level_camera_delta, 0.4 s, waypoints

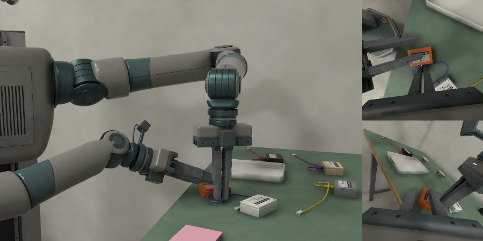R 69 293 931, 89 37 28, 42 -37 -83, 41. L 96 303 858, 0 100 -1, 98 0 22, 8. Camera 323, 0 15 99, 100 -1 0

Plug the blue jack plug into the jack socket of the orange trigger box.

R500520498503501508498 L498502514502500501492
